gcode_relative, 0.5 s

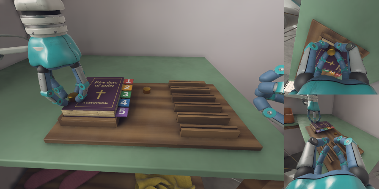R 364 -125 129, 43 89 -14, 68 -42 -59, 20, tips 0 -17 123, 17 0 123, 0 16 123, -17 0 123. L 379 223 64, 0 0 -100, 11 99 0, 25, tips 0 19 123, 20 0 123, 0 -20 123, -20 0 123. Base. Head 12 34. Camera 164 18 234, 82 17 -55, 20 -98 0

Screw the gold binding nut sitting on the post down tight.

T1 G91 G1 X0.0 Y0.0 Z0.0 A0.0 B0.0 C0.0 S20.0
T2 G91 G1 X-0.7 Y-0.3 Z0.6 A-0.2 B-0.2 C4.2 S16.3
T2 M100 (thumb) 0.0 -7.9 0.1
T2 M100 (index) -7.3 0.0 0.2
T2 M100 (middle) 0.0 -1.8 0.6
T2 M100 (ring) -1.5 0.0 0.6
